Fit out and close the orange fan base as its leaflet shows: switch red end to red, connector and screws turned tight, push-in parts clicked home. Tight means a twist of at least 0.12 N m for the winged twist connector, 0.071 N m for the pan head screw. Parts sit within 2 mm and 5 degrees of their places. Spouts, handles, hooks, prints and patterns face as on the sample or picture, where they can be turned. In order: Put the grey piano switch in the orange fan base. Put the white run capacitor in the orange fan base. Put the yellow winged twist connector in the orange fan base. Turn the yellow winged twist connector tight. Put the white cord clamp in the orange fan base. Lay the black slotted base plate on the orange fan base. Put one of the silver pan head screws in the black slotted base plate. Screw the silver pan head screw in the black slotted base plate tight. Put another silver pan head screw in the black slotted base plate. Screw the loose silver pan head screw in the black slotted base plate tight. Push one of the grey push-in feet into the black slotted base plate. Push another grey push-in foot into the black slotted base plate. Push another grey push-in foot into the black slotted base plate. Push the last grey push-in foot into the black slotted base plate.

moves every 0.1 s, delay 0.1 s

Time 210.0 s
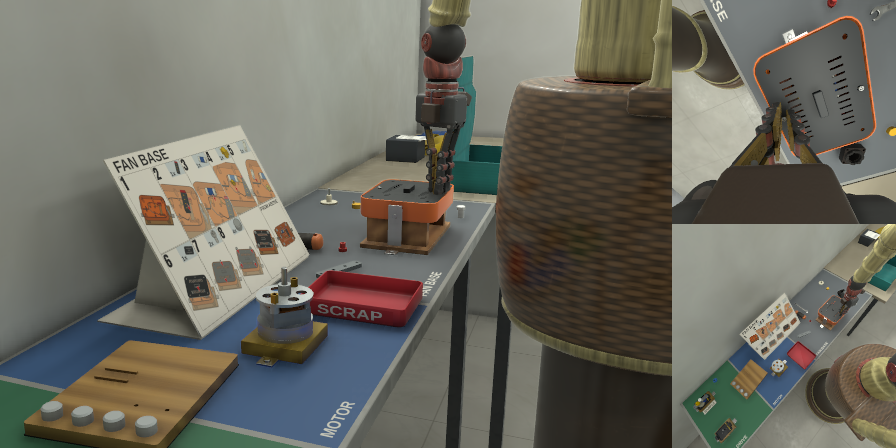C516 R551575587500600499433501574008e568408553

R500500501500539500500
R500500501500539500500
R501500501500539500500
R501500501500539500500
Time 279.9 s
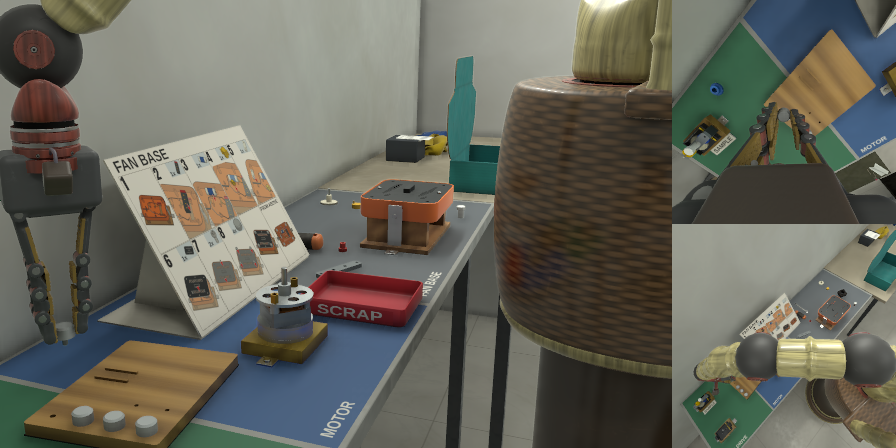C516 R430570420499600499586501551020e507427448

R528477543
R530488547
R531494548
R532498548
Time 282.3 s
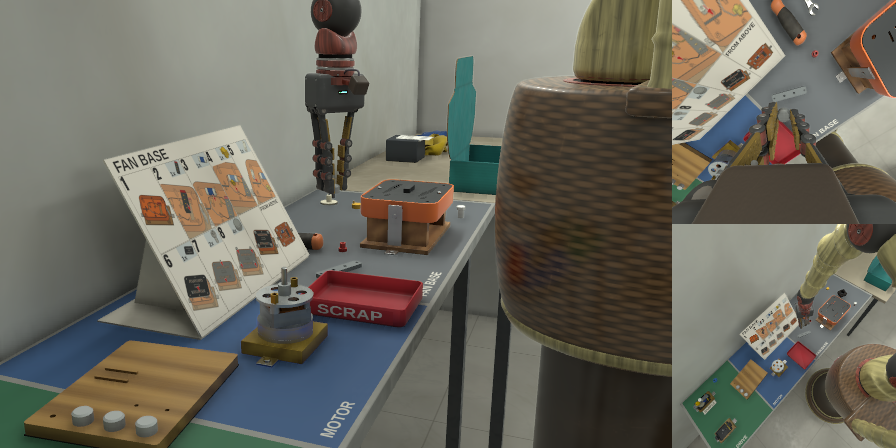C516 R503562542499600499586501552020e542398520

R527499551
R526499552501500499500
R525499553
R523498554
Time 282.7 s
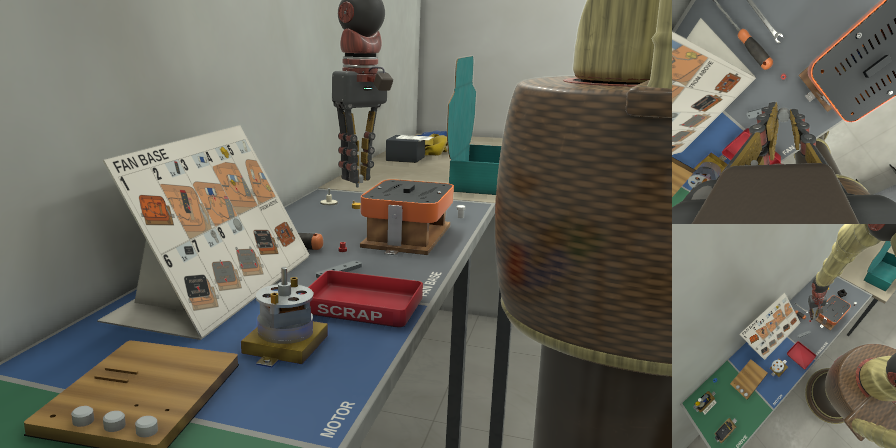C516 R513562563500600498586501552020e549400532

R522498553
R522499553
R521499553
R520498554
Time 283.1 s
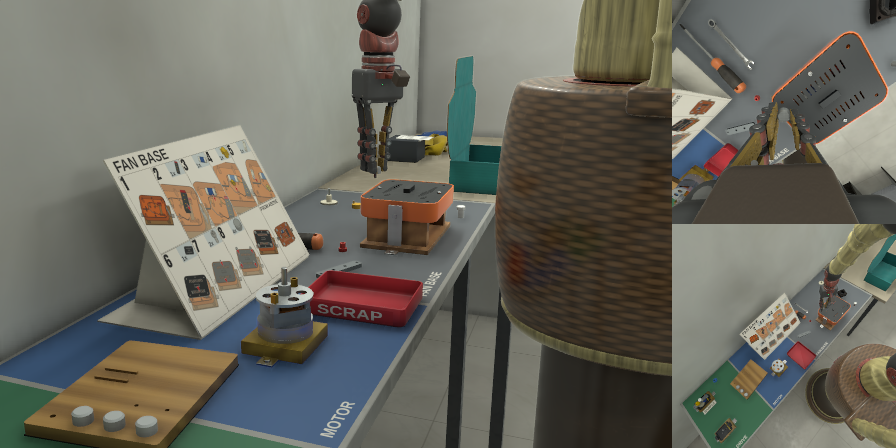C516 R522562586500600498585501552020e555403544

R520498553
R519499552
R518501548
R513509534
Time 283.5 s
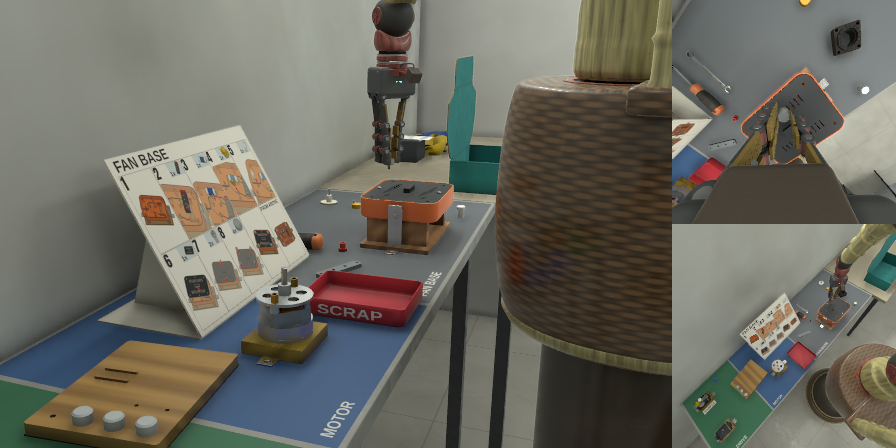C516 R530563608500600498586501552020e561410555

R508517519
R503517506
R500512500
hold
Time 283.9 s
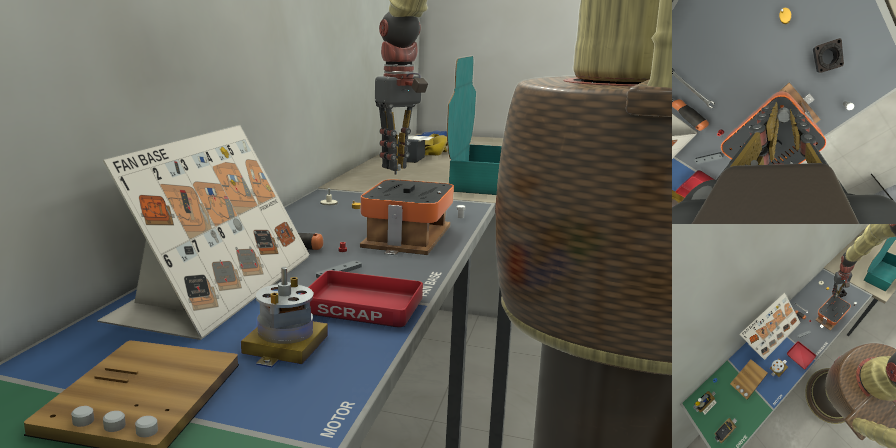C516 R532569616500600499586501552020e561416560

R500500499500500500500
hold
R501499499
hold
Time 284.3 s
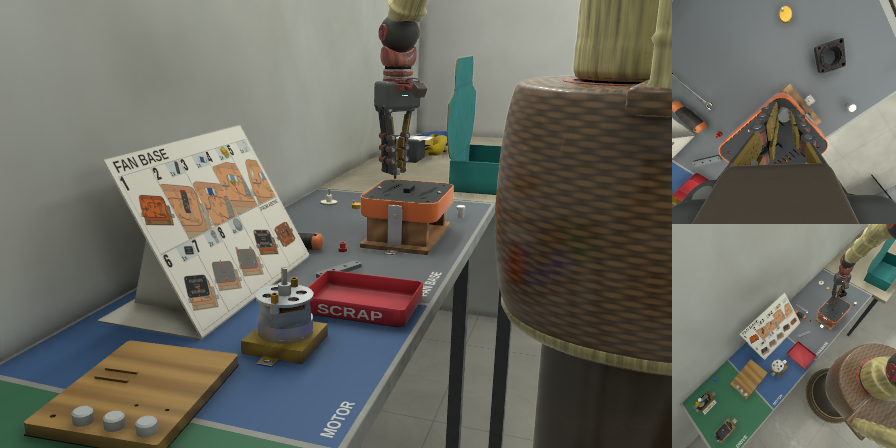C516 R532570616500600499586501552020e561417560

hold
R500498497
R499498496
hold
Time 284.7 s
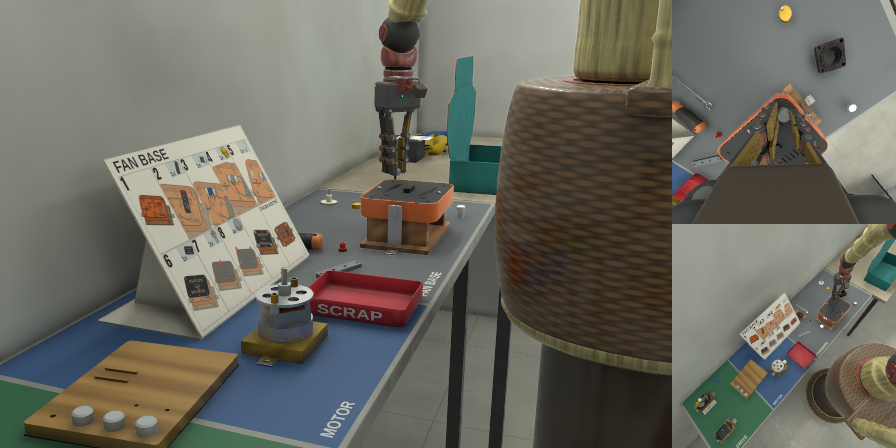C516 R532571616500600499586501552020e561416560

hold
hold
R499500501500499500500
R497501502
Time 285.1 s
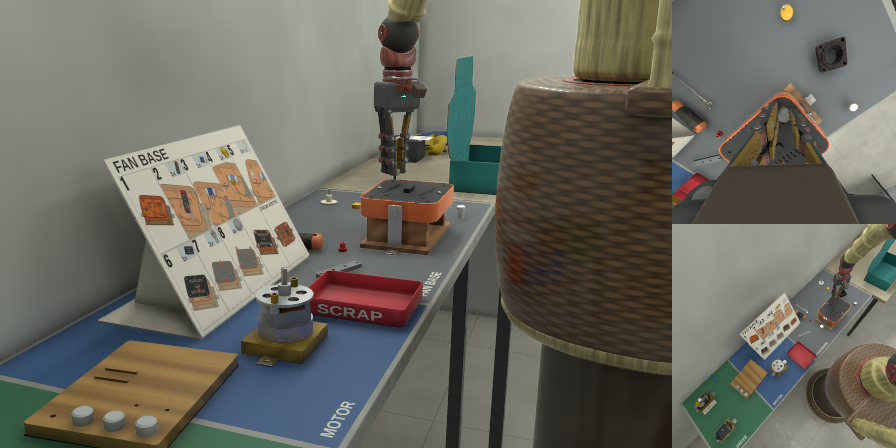C516 R532571615500600499585501552020e560417560

R498504501
R499506499501500500500
R500507499
R500505499
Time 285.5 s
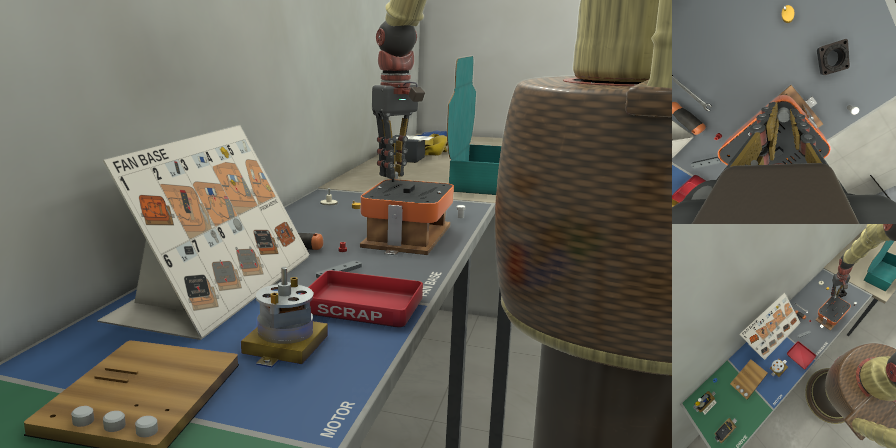C516 R531573616500600499585500553020e559419561

hold
R501500498
hold
hold
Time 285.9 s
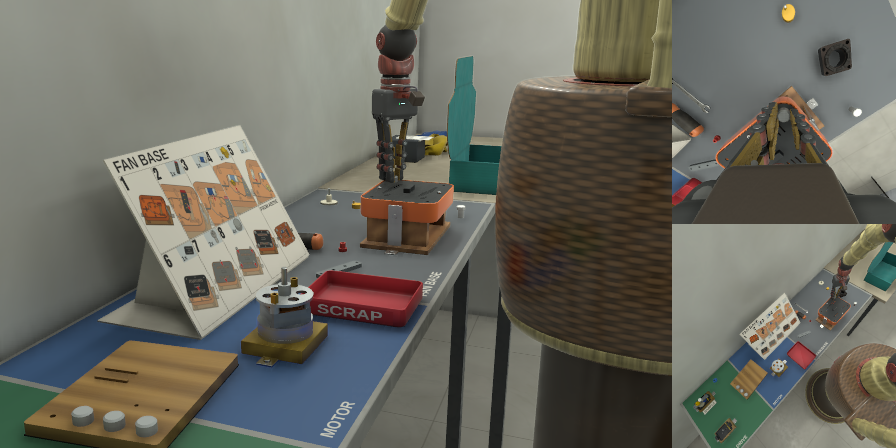C516 R531575616500600499585500553020e559420562

R501502498
R501505498
R501509498
R501514498
R501516498
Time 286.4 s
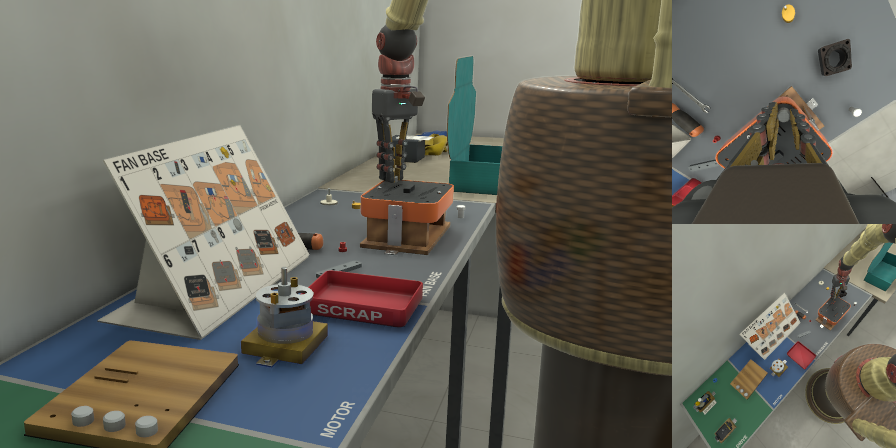C516 R531575616500600499585500553020e559421562

R501517498500500500490
hold
Re494511510
hold
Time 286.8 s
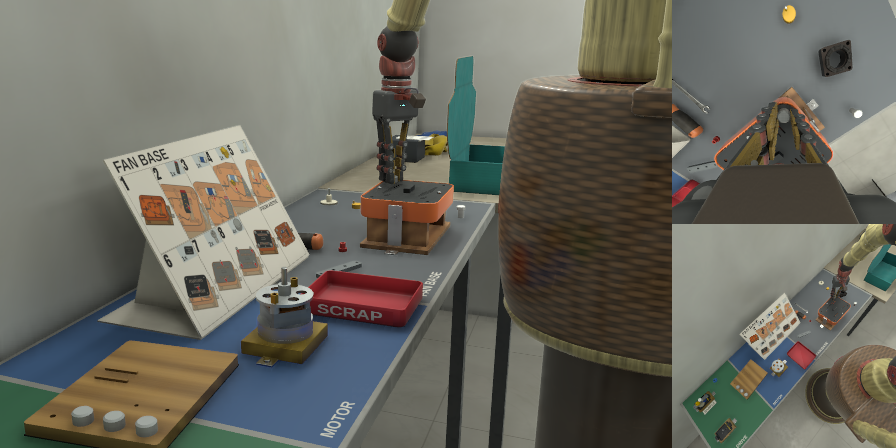C516 R531575616499600500585501553020e559421563

hold
R501517498499501499504
hold
hold
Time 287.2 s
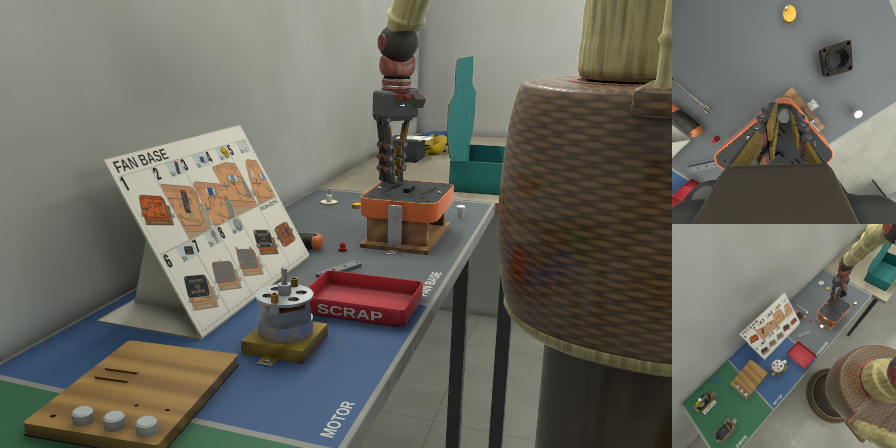C516 R531575616499600500585501553020e559421563

R501508499499501498511
R501501499
R501499499
R501499498500500500500
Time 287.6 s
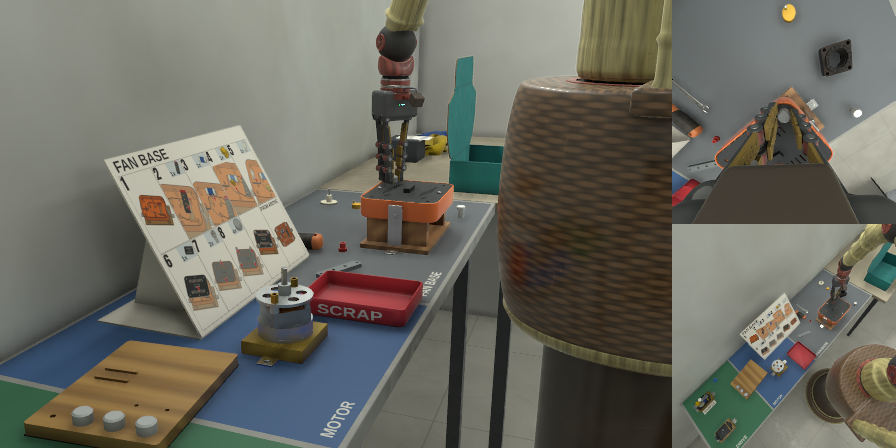C516 R531575617501600499585500553030e559420563

hold
hold
R501495497
R501491497
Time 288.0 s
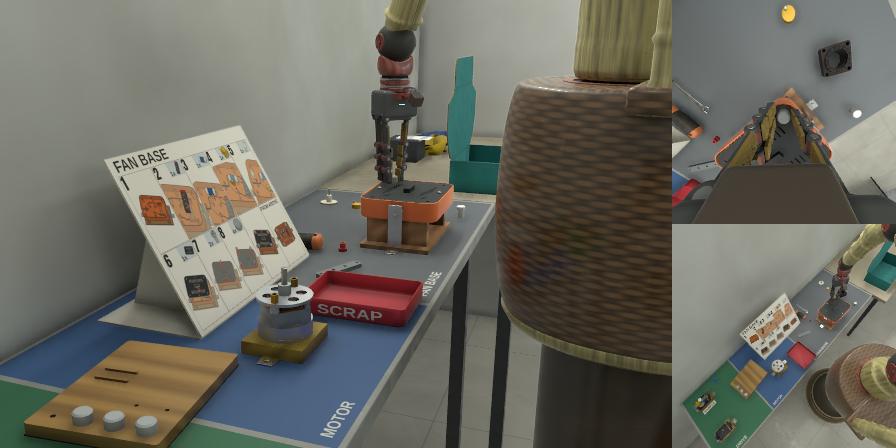C516 R531575617500600499585500553030e559420562

R500488498
R500488498500499500500
R500491498
hold
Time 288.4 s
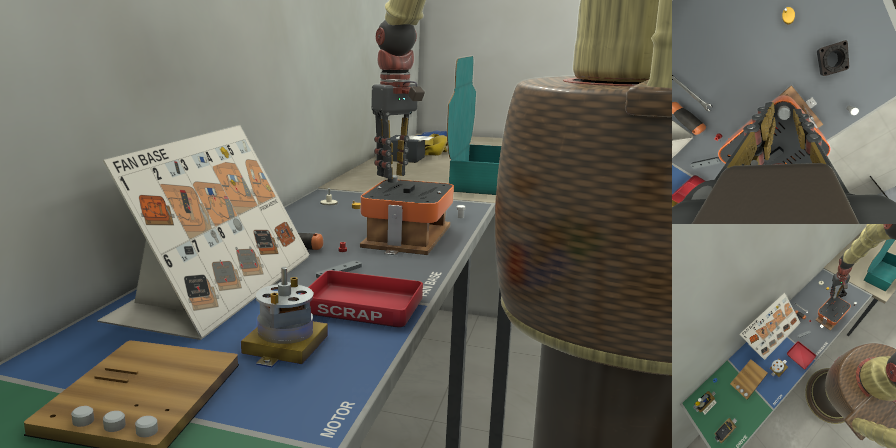C516 R531571616500600499584500554031e560417561

hold
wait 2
R500498499500500500469
hold
hold
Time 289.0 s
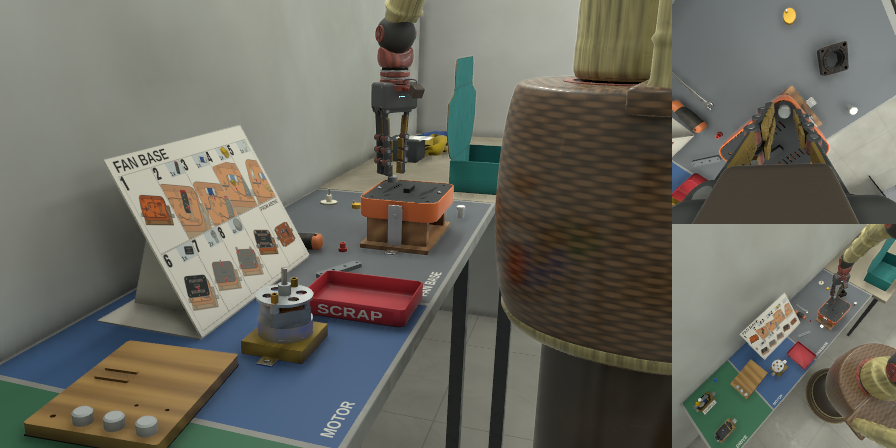C516 R531571616500600499584500554031e560417561

hold
hold
hold
hold
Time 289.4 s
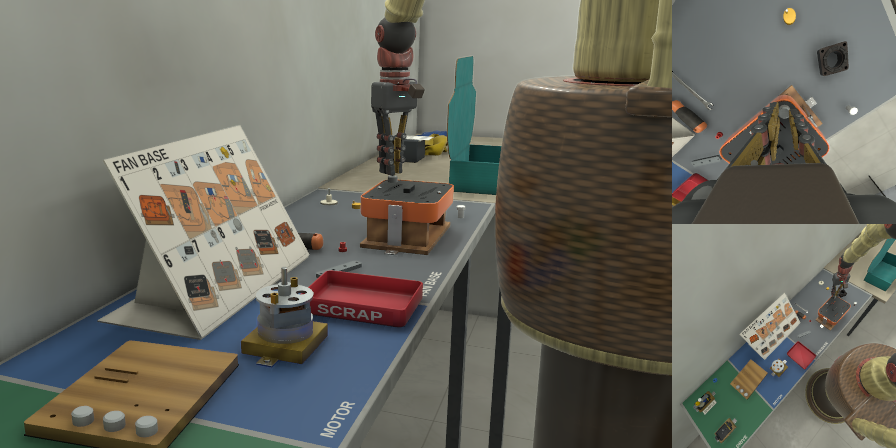C516 R531571616500600499584500554008e560417561

hold
R501499498
R501502498
R501505499
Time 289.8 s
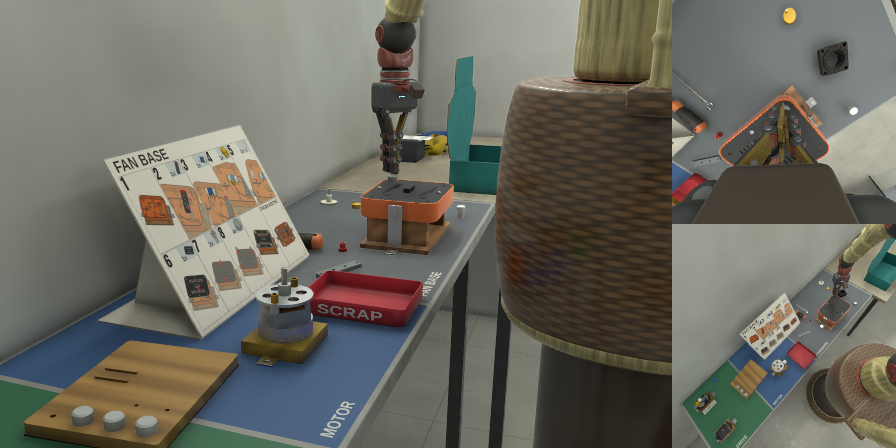C516 R531571616500600499584500554000e559417561

R500507499
R500508499
R500511498
R500516498
